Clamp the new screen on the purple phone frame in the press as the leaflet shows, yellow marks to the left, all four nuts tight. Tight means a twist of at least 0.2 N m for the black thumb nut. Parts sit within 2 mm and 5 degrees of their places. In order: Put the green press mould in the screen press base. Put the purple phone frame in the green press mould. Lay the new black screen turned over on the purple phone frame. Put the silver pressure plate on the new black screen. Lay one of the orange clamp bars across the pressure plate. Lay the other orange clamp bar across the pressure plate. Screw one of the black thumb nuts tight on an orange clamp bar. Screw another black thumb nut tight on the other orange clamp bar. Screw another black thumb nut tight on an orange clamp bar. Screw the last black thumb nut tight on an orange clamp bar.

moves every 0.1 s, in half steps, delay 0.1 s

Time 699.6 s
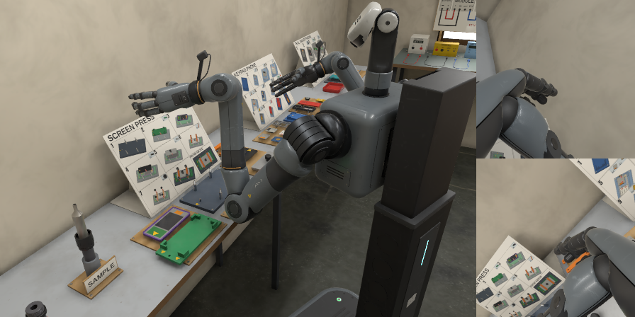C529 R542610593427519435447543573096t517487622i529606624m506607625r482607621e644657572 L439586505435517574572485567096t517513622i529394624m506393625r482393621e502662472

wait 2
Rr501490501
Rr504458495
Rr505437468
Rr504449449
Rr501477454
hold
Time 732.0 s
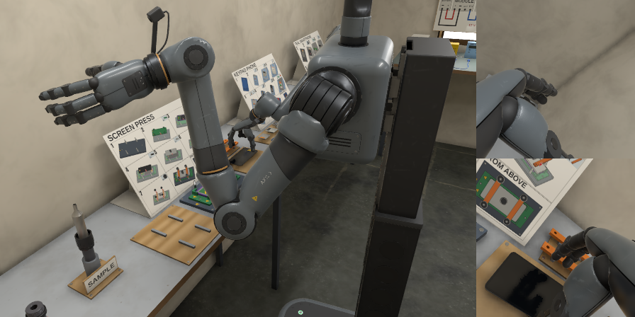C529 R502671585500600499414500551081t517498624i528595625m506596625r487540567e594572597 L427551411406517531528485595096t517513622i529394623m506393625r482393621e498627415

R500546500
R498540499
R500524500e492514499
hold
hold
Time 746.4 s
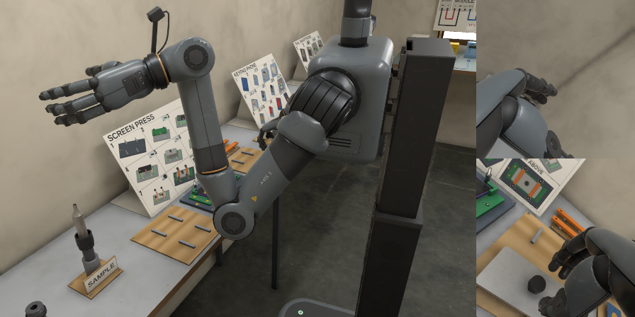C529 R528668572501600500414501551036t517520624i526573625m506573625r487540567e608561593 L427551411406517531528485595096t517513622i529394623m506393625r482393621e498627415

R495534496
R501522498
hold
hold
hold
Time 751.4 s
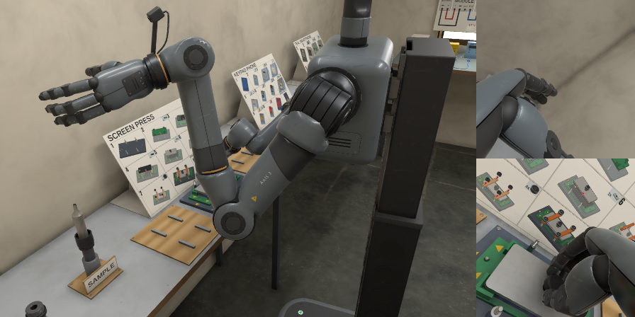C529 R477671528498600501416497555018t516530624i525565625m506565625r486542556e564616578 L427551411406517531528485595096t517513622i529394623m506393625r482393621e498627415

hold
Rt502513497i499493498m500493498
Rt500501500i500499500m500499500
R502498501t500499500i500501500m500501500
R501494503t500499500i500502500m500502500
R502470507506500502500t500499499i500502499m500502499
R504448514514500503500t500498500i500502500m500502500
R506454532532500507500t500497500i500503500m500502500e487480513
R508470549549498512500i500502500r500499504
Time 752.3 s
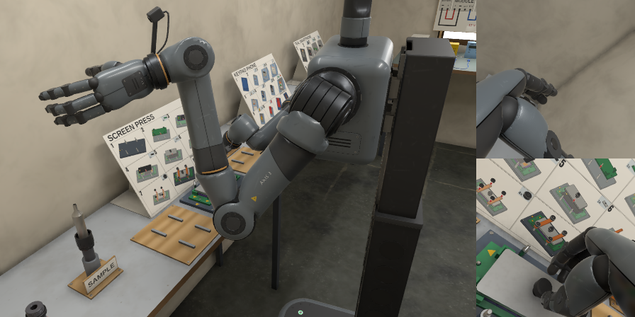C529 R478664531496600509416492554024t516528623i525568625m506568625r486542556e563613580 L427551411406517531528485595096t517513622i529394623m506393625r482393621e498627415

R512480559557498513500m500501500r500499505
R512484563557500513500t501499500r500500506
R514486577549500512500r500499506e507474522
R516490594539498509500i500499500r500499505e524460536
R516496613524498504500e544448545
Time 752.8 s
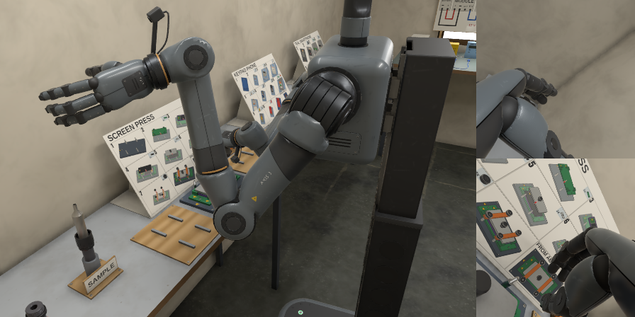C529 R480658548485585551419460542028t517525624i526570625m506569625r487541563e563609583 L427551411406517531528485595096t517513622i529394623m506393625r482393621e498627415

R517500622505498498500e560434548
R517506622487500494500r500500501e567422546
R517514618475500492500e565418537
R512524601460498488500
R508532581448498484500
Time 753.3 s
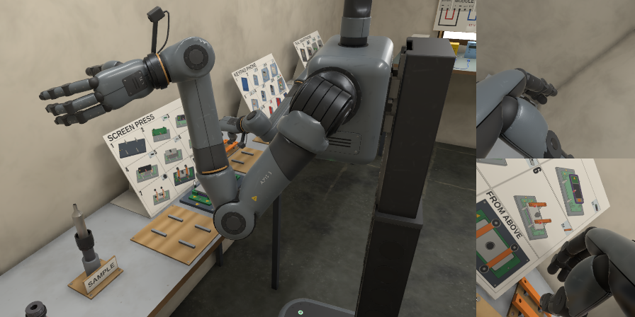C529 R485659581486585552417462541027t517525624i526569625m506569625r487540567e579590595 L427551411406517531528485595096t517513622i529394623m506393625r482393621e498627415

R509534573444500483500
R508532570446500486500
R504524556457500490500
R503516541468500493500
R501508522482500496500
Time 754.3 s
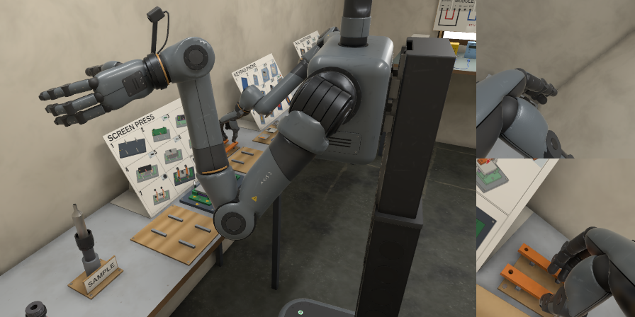C529 R488670602500600499414501551027t517525624i525569625m506569625r487540567e586575598 L427551411406517531528485595096t517513622i529394623m506393625r482393621e498627415

R498522499
R498542499502500501500
R498546499
R497540501e489524496
R500524500
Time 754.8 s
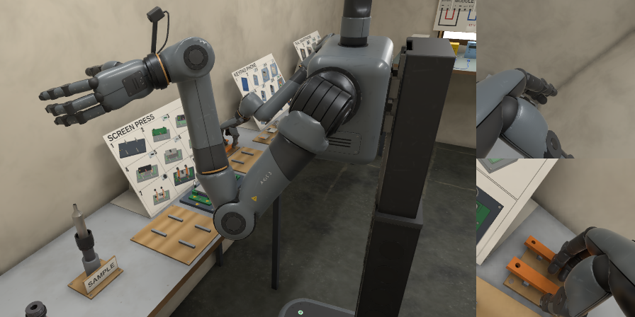C529 R487678601500600499414501551027t517525624i525569625m506569625r487540567e585580597 L427551411406517531528485595096t517513622i529394623m506393625r482393621e498627415

hold
hold
hold
Rt500505500i500495500m500495500
hold
Rt500505500i500495500m500495500
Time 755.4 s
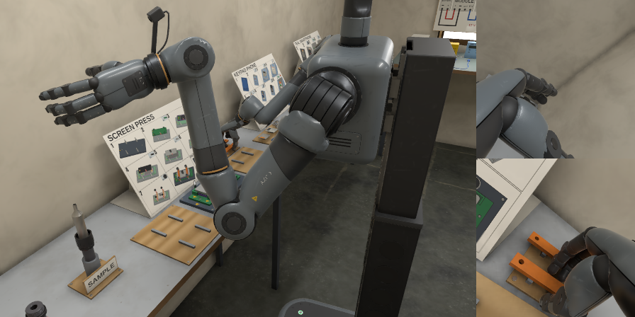C529 R487680602500600500414500551025t517526624i525568625m506568625r487540567e583582597 L427551411406517531528485595096t517513622i529394623m506393625r482393621e498627415

Rt500504500i500495500m500494500
Rt500504500i500495500m500494500
Rt500500499i500499500m500499500
Rt500508498i500497499m500497498r500500499
Rt501516495i500494497m500494496r500500497
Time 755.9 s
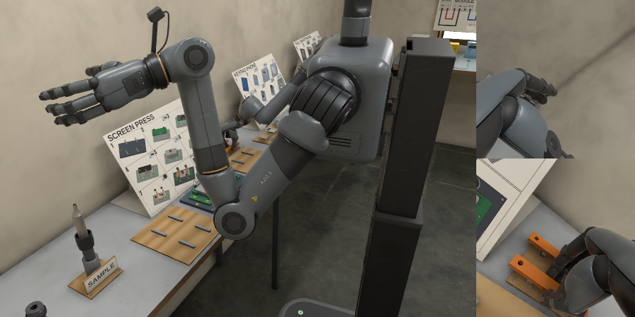C529 R487680602500600500414500551015t517530624i525562625m506561626r487540567e583582597 L427551411406517531528485595096t517513622i529394623m506393625r482393621e498627415

Rt502521494i499491497m500491496
Rr500500497
R506486496i499490497r500500497
R516460491t502518494m500490496r500500497
R542448476r500500497
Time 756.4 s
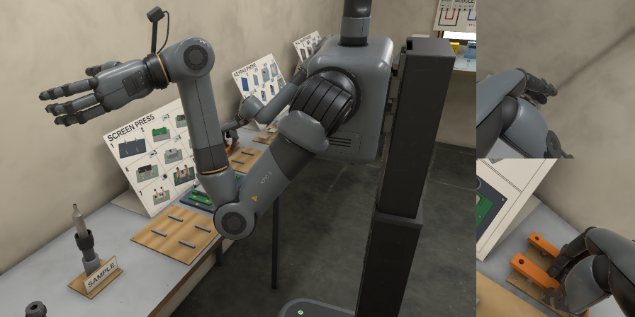C529 R488679601500600500414500551013t517533623i525562625m506562625r487540563e584581597 L427551411406517531528485595096t517513622i529394623m506393625r482393621e498627415

R576456456
R576466431r500501497
R544468409
R500472396
R464484388498500499500r500501498e463540504
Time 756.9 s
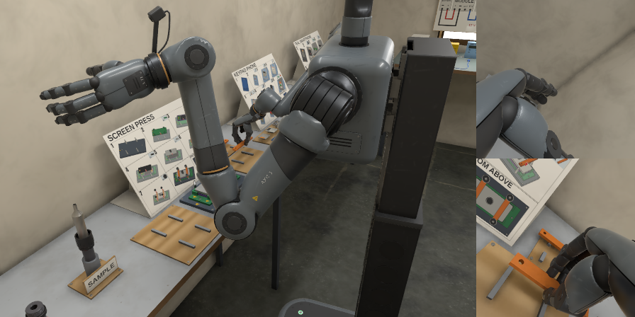C529 R503667584500600500414500551013t517533623i525562625m506561625r487541558e595571597 L428551411406517531528485595096t517513622i529394623m506393625r482393621e498627415

R446492386498492499500e440556503
R443496388500478500500
R452500399500460500500
R461500415500442500500
R467498430500432500500
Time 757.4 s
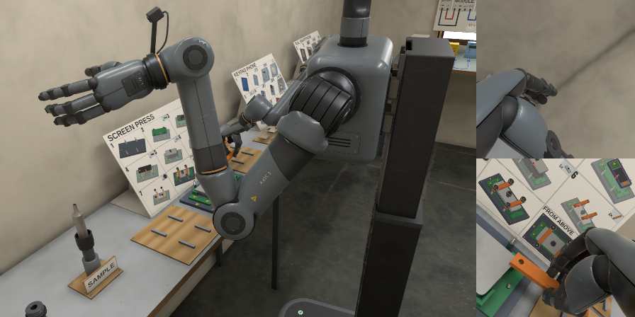C529 R490665557500600500407500536013t517533623i525562625m506561625r487542556e582583597 L427551411406517531528485595096t517513622i529394623m506393625r482393621e498627415

R470500435498428499500
R467500436498428499500e449484500
R467498436500428500500e436476497
R467498436500428500500e424468493
R468498434498428499500e410454486
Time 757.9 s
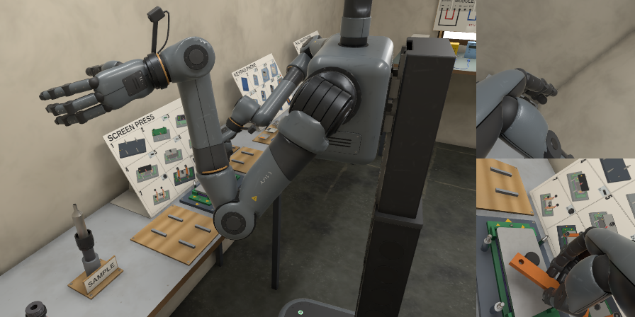C529 R480665536501600500407501464013t517533623i525562625m506561625r487542556e564579596 L427551411406517531528485595096t517513622i529394623m506393625r482393621e498627415

R468496438497432501500e402442477
R470496445497440501500
R474500451500448500500
R481514468500462500500
R487526483500476500500e445478462
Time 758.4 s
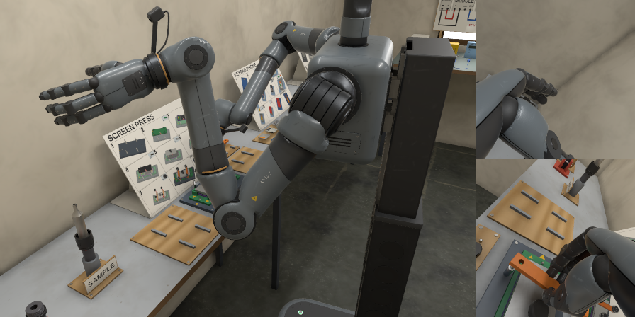C529 R474666521501600500439500421013t517533623i525562625m506561625r487542556e542565588 L427551411406517531528485595096t517513622i529394623m506393625r482393621e498627415

R494520492502488501500
R501510496500496500500
hold
hold
hold
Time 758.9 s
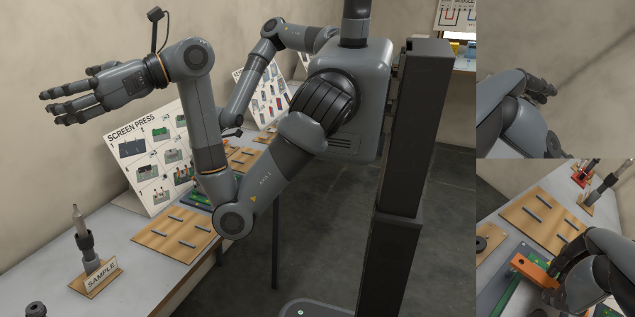C529 R472670519500600500449500414013t517533623i525562625m506561625r487542556e534563583 L427551411406517531528485595096t517513622i529394623m506393625r482393621e497627415

hold
R499502497499496502500e498508499
R499504497497492503500
R499506497
R501508498
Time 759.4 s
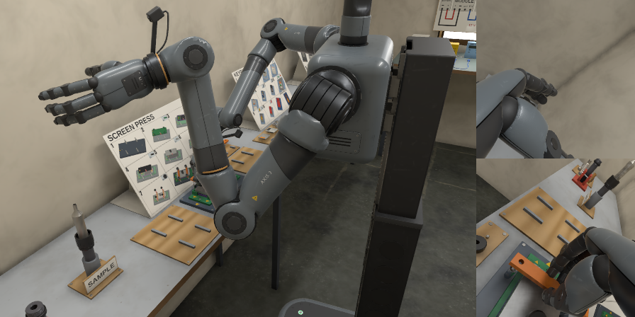C529 R472671518499600498452498412013t517533623i525562625m506561625r487542556e534564583 L427551411406517531528485595096t517513622i529394623m506393625r482393621e499626415

hold
R500500500
R500500500
hold
hold
R500508500
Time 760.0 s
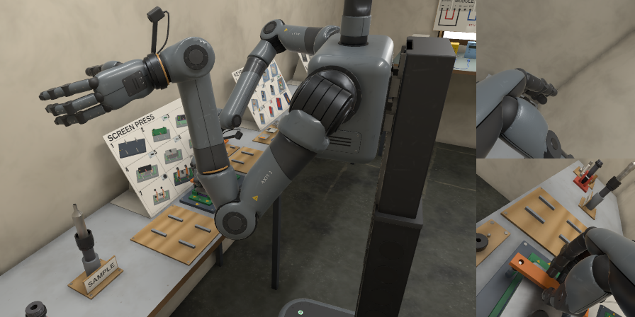C529 R472671518499600498452498412013t517532623i525562625m506561625r487542556e534565583 L427551411406517531528485595096t517513622i529394623m506393625r482393621e498626415

R500514500
R500510500
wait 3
Rt502514496i499492498m500493497r500501500
R500500500t501505499i500497499m500498499r500501500
Rt500499500i500501500m500501500r500499500
R502494501t500499500i500501500m500501500r500499500
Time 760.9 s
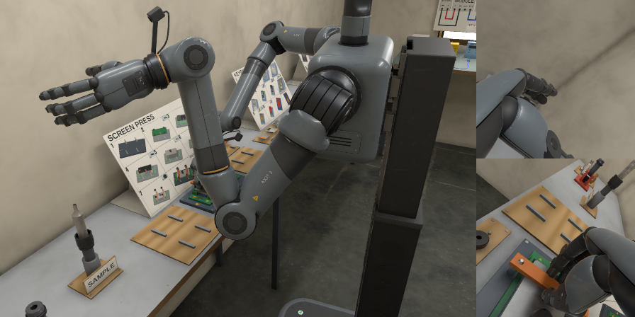C529 R472673518499600498452498412014t517532624i525562625m506562625r486543556e533566583 L427551411406517531528485595096t517513622i529394623m506393625r482393621e498626415

R504474508500504500500t500498500i500502500m500502500e508476507 Le498500499
R506456521500510500500t500498500i500502500m500502500
R514464551500524500500t500495500i501505500m500505500r500500502e557488538
R523480580498538499500t500495500m500505500r500499505e594520558
R529490601498548499500r500500506e615538558
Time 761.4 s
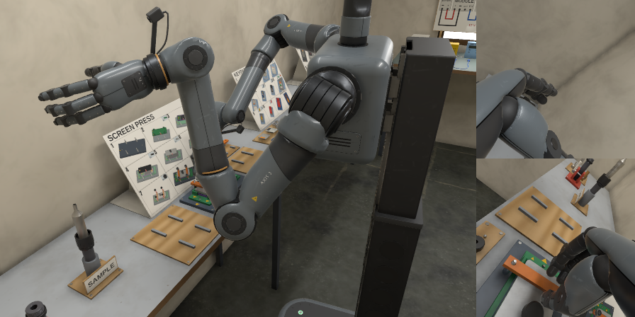C529 R473666524499600499444499417021t517528624i525566625m506565625r487542557e540561587 L427551411406517531528485595096t517513622i529394623m506393625r482393621e498627415

R531494612500554500500r500499506e620534545 Le499500502
R533498615501556498500r500499505
R529500612501556498500r500499504
R529500612500554500500
R529500612500554500500
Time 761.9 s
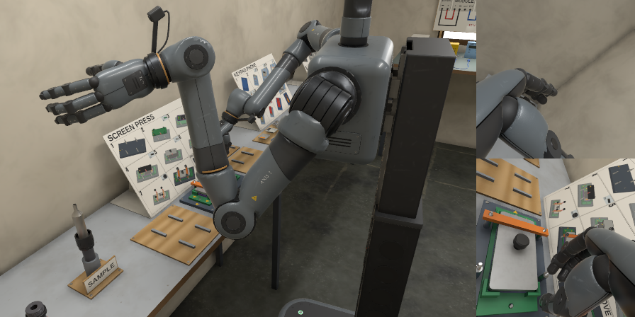C529 R481664553500600499411499455028t517525624i525569625m506569625r487540565e570569598 L427551411406517531529485595096t517513622i529394623m506393625r482393621e498627415

R531502614501556498500
R529502613501556498500
R519506610502556501500
R505514609502556501500
R478520600500554500500
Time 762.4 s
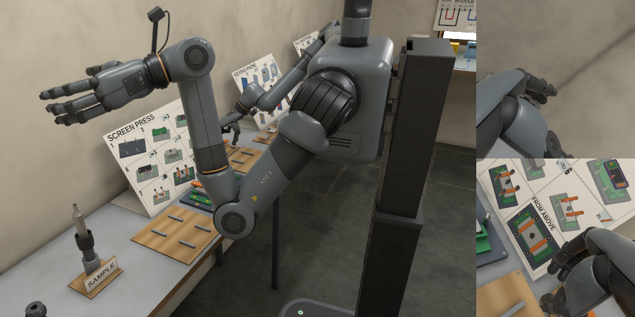C529 R488665587500600500401500512028t517525624i525569625m506569625r487540566e588571598 L427551411406517531528485595096t517513622i529394623m506393625r482393621e498627415

R450522591500552500500e458536500
R446518572500544500500
R455512552500532500500
R476506528502518501500
R491500508502508501500
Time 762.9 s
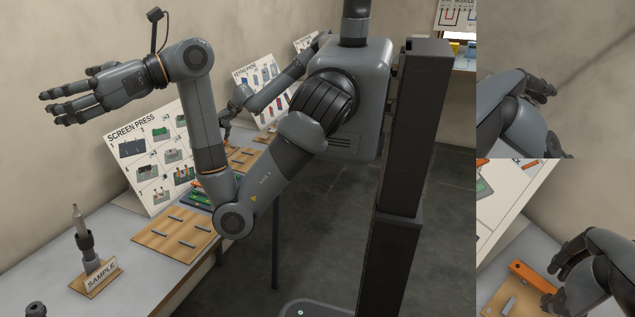C529 R478670607500600498412501548028t517525624i525569625m506569625r487540566e580578598 L427551411406517531528485595096t517513622i529394623m506393625r482393621e497627415

hold
hold
hold
hold
R500500500
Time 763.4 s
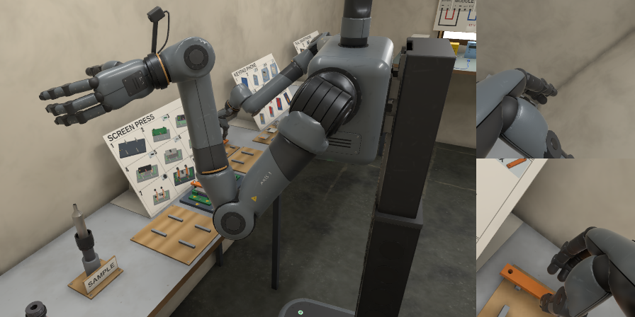C529 R477670608500600499414500551028t517525624i525569625m506569625r487540566e578579598 L427551411406517531528485595096t517513622i529394623m506393625r482393621e497627415

R500500500
hold
R498500499
hold
hold
hold
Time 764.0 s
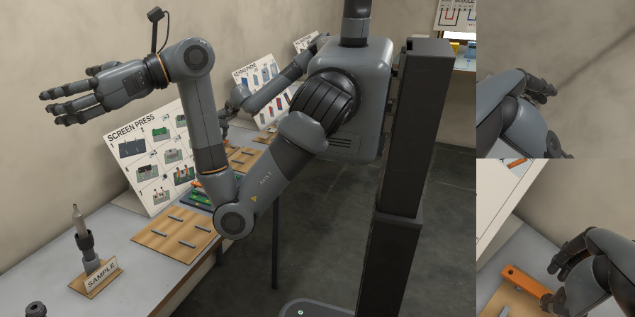C529 R477670608500600499414500551028t517525624i525569625m506569625r487540566e578579598 L427551411406517531528485595096t517513622i529394623m506393625r482393621e497627415

Re512522496
Re520540492
Re520546490
Re519550487
R500502500e520554484
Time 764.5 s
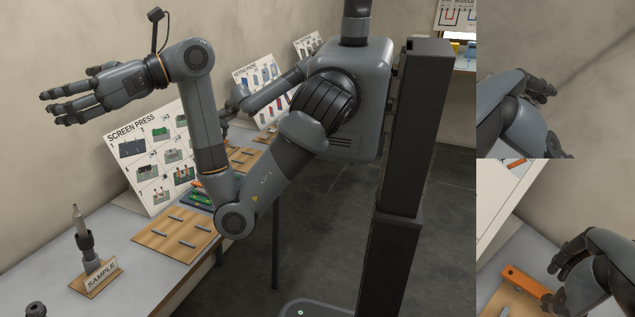C529 R477670608500600499414500551028t517525624i525569625m506569625r487540566e582586596 L427551411406517531528485595096t517513622i529394623m506393625r482393621e498627415

Re520556479
Re517560474
R503500499501500498500e514562471
Re510564465
Re507566460
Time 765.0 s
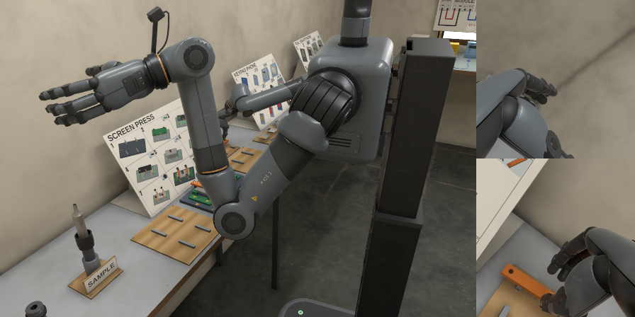C529 R477670608500600499414501551028t517525624i525569625m506569625r487540566e587605588 L427551411406517531528485595096t517513622i529394623m506393625r482393621e498627415

R500502500e503566454
Re497566448
Re492564444
R501502498e485560440
Re486542455
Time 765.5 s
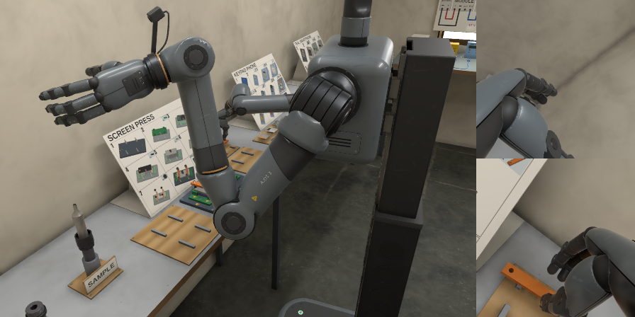C529 R477670608500600499414500551028t517525624i525569625m506569625r487540566e585623574 L427551411406517531528485595096t517513622i529394623m506393625r482393621e498627415

hold
R500500500
hold
hold
R497518501
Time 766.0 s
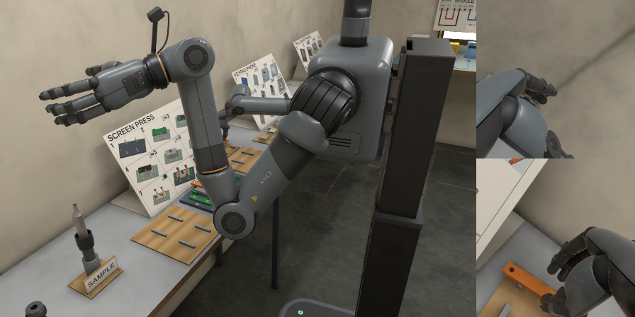C529 R477670608500600499414500551028t517525624i525569625m506569625r487540566e585625571 L427551411406517531528485595096t517513622i529394623m506393625r482393621e498627415

R493538502
R496544501
R498538499
R500522500
hold
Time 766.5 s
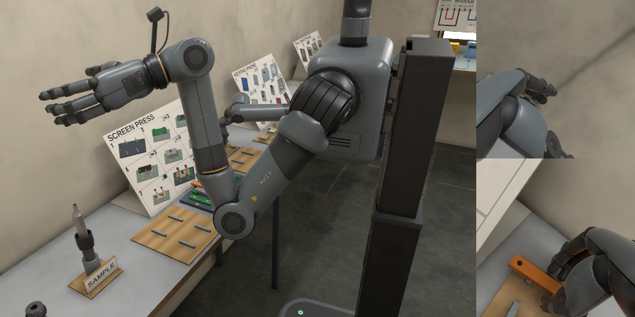C529 R476680608500600499414501551028t517525624i525569625m506569625r487540566e583626569 L427551411406517531528485595096t517513622i529394623m506393625r482393621e498627415

hold
hold
Rt500503500i500496500m500496500
Rt500506500i499494500m500494500
Ri499494500m500494500
Rt500505500i499494500m500494500
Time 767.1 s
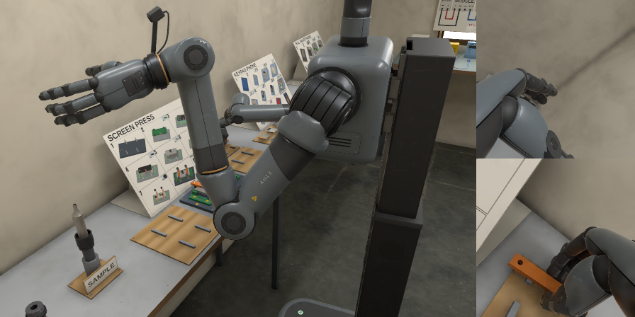C529 R476679608500600499414500551020t517529624i525564625m506565625r487540566e583626569 L427551411406517531528485595096t517513622i529394623m506393625r482393621e498627415

Rt500505500i499493500m500494500
Rt500501499i500498499m500498499
Rt501509497i500496498m500497498r500500499
Rt502517494i499493497m500494496r500500497
R503496499499498502500t502521493i499490497m500491496
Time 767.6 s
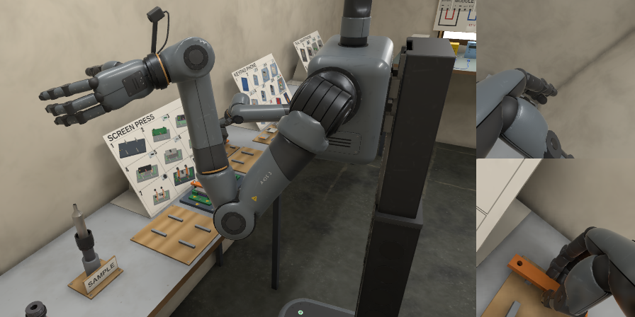C529 R476679608500600499414500551014t517531623i525561625m506561625r487540565e583626569 L427551411406517531528485595096t517513622i529394623m506393625r482393621e498627415

R508474494499494502500t502519494r500500497
R520452486500486500500i499489496r500500497
R545450462500468500500r500500497
R571460442500448500500r500500497
R577466429500438500500
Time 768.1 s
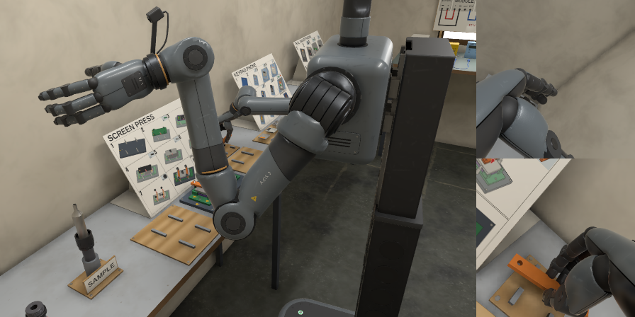C529 R483671602499600500406499534013t517532623i525561625m506561624r487540561e591624572 L427551411406517531528485595096t517513622i529394623m506393625r482393621e498627415

R568472420499436497500i499490497r500501497
R538480407499434497500
R506488396498432499500
R483496390498434499500r500501499
R472500389499436497500e448502516
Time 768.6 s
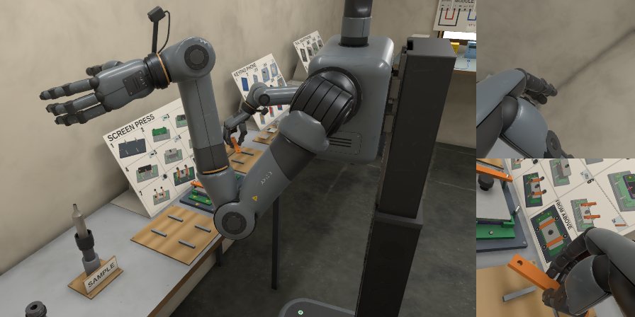C529 R493665574500600500406500467013t517532623i525561625m506561624r487542557e604611580 L427551411406517531528485595096t517513622i529394623m506393625r482393621e498627415

R469500388499436497500
R467498385498436499500
R469498388498436499500
R470502397498442499500
R478514427498458499500
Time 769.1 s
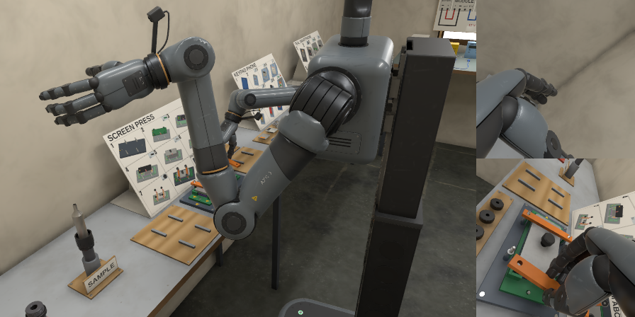C529 R486665547500600501436501423013t517532623i525561625m506561624r487542557e589613582 L427551411406517531528485595096t517513622i529394623m506393625r482393621e498627415

R488522460498476499500
R496518482
R498508493499496502500
hold
R500500500
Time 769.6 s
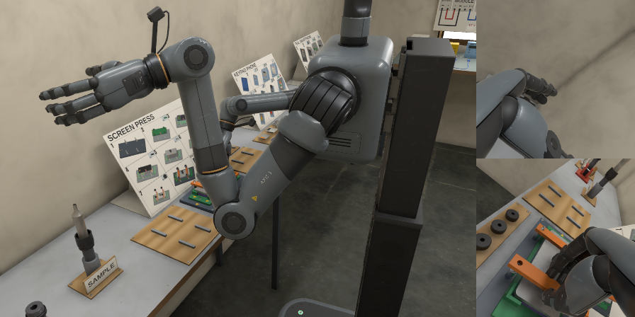C529 R483669539500600500450500413013t517532623i525561625m506561624r487542557e579616580 L427551411406517531528485595096t517513622i529394623m506393625r482393621e498627415

hold
hold
hold
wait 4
R500500500497500501500
R500502500496500501500
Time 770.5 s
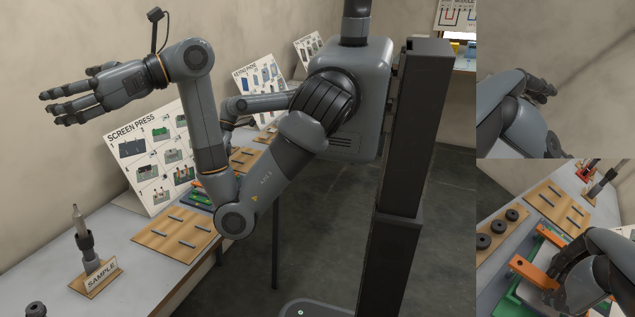C529 R483669539500600499450499413013t517532623i525561625m506561624r487542557e579616580 L427551411406517531528485595096t517513622i529394623m506393625r482393621e498627415

R501506498496500501500
R501508498
R500506500
hold
hold
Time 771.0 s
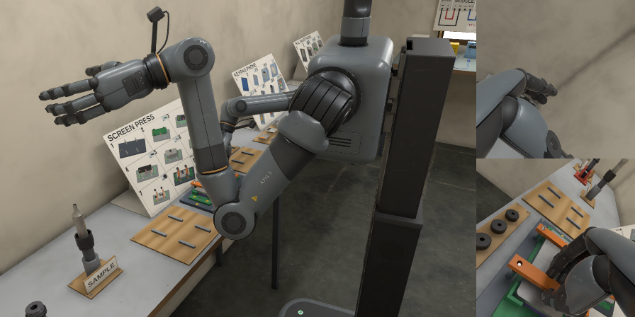C529 R483671539500600497450497413013t517532623i525561625m506561624r487542557e580617580 L427551411406517531528485595096t517513622i529394623m506393625r482393621e498627415

hold
R500508500
R500514500
R500510500
hold
hold
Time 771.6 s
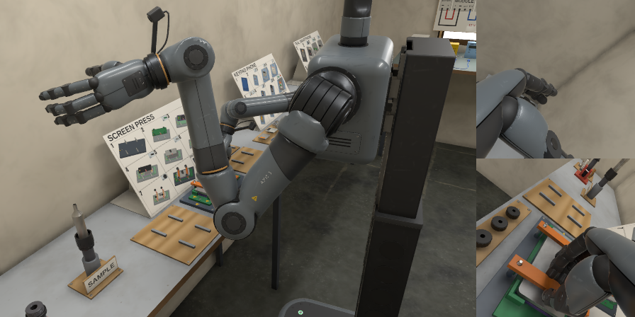C529 R483672539499600497450497414013t517532623i525561625m506561624r487542557e580617579 L427551411406517531528485595096t517513622i529394623m506393625r482393621e498627415

hold
Rt501510497i500495498m500496498
Rt500501500i500499500m500499500
R501498498t500499500i500501500m500501500
R503492499t500499500i500502500m500502500
R507472498500504500500t500498500i500502500m500503500
R518456498500514500500t500498500i500503500m500503500
R548462495503542499500t500494500i501507500m500507500r500499504e576496501
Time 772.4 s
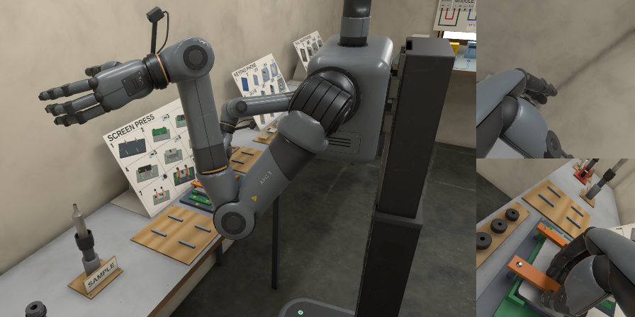C529 R484670539499600497449497414017t516529623i525563625m506563625r487542557e581616580 L427551411406517531528485595096t517513622i529394623m506393625r482393621e498627415

R577476490503566499500t500496500r500498506e621506480
R591488487503578499500m500504500r500498506e637514452
R593496487503580499500t501499500r500499505e638520423
R587508485503578499500r500500504
R578520489503570499500
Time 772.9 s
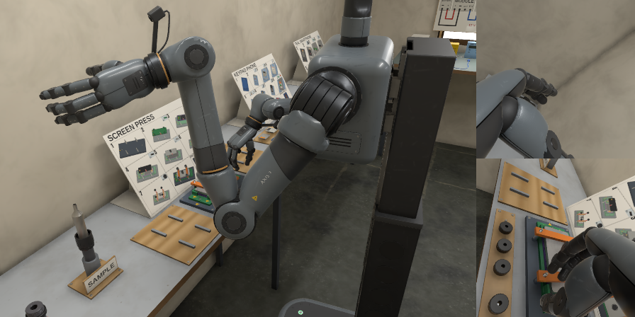C529 R503664536500600499410499457029t516525623i526570625m506570625r487540564e611618571 L427551411406517531528485595096t517513622i529394623m506393625r482393621e498627415

R549534493503544499500
R520544496503518499500
R504534499
R502514501500500500500i500499500
hold
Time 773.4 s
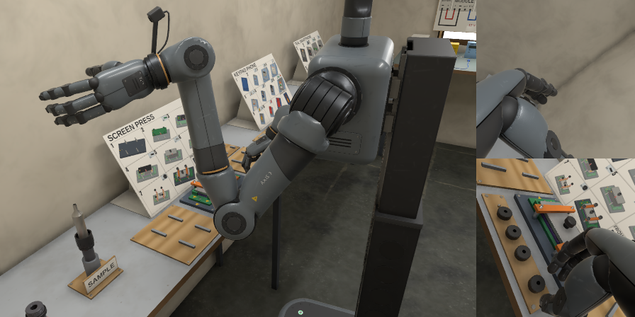C529 R514672535500600500400500492029t517524623i526570625m506570625r487540566e626621552 L427551411406517531528485595096t517513622i529394623m506393625r482393621e498627415

hold
R494512492500508500500
R489528483500516500500
R491538484500512500500
R497538490500506500500
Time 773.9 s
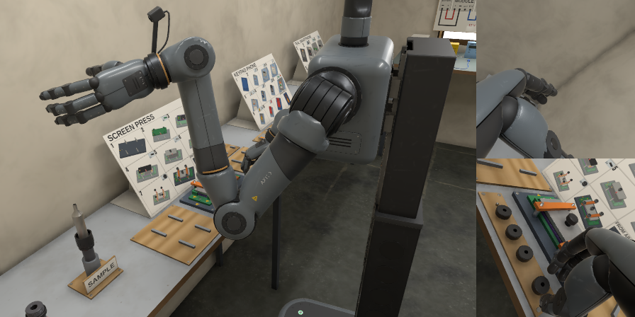C529 R513675533500600499400500498029t517524623i526569625m506570625r487540566e626624547 L427551411406517531528485595096t517513622i529394623m506393625r482393621e498627415

R501524496
hold
R500502500
hold
Rt500502500i500496500m500497500
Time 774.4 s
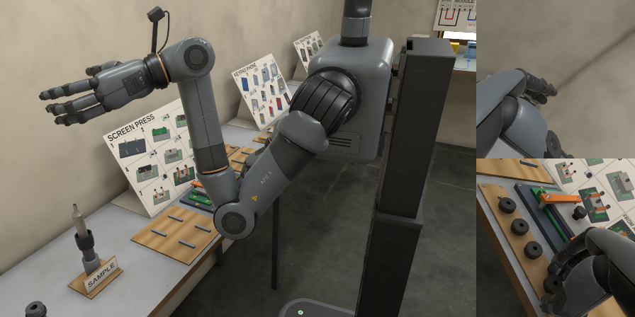C529 R513680532500600499400500501029t517524623i526569625m506570625r487540566e625626544 L427551411406517531528485595096t517513622i529394623m506393625r482393621e498627415

Rt500505500i499493500m500495500
Rm500494500
Rt500504500i499493499m500494499
Rt499500500i500497499m500499500
Rt501510497i499493498m500495498r500500499
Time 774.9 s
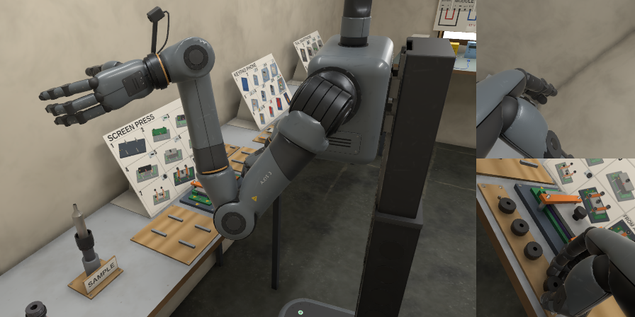C529 R513680532500600499400500501020t517527624i525564625m506565625r487540566e625626544 L427551411406517531528485595096t517513622i529394623m506393625r482393621e498627415

Rt502521493i499488496m500491496r500500497
Rt503528489i499484494m500487494
R501494503t503526490r500500497
R497468503500494500500t503526490i499484494m500486494r500500497
R490440505500484500500t503525491r500500497
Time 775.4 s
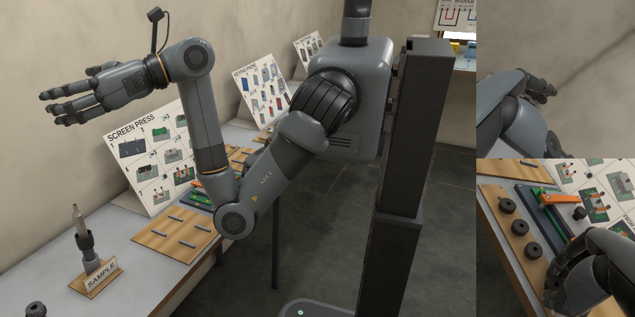C529 R513680532500600499400500501016t517530623i525562625m506564625r487540563e625625544 L427551411406517531528485595096t517513622i529394623m506393625r482393621e498627415

R475428511500456500500r500500497
R459430515500426500500
R450454517498410499500t503526490i499485495r500501497e401440648
R447480520498404499500e385440619
R446494522498402499500e378452585
